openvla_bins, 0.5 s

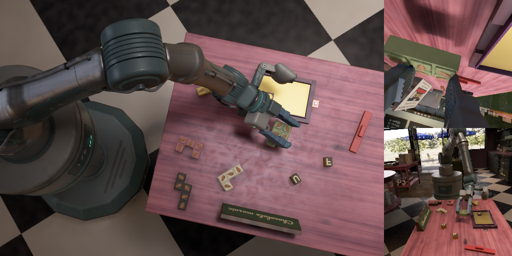R 279 -6 1218, 76 41 51, 39 -91 15, 48. Base. Camera 1272, -1 -17 -99

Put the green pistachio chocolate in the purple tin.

126 113 130 127 116 58 122 128 128 128
